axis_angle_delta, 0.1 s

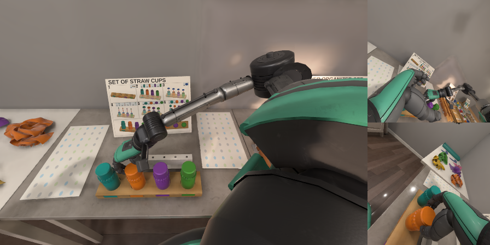R 379 -120 136, 0 -1 -100, 69 72 -1, 41, tips 15 16 124, 24 73 125, 6 72 124, -10 43 55, -22 42 50. L 453 162 378, -59 -80 -6, -80 60 2, 82, tips 15 2 124, 21 -95 125, 4 -95 125, -12 -96 122, -27 -93 108. Base. Head -44 42. Camera 64 -58 613, 52 -52 -68, -70 -72 1

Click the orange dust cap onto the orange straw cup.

right position: 0.0 -0.1 -1.5; rotation: -0.37 0.90 -0.21 0.7; gripper: 2.7; thumb: 0.4 3.7 -1.1; index: -0.2 -1.7 -0.4; middle: 0.0 -1.7 -0.5; ring: 0.0 0.0 0.0; little: 0.1 -0.1 0.1
left position: 0.2 0.0 -0.1; rotation: 0.02 1.00 -0.06 0.1; gripper: 8.2; thumb: 0.0 0.0 0.0; index: 0.0 0.1 0.0; middle: 0.0 0.0 0.0; ring: 0.0 0.0 0.0; little: -0.1 -0.4 -0.2
base: 0.0 0.0 0.0
head: 0.1 0.0
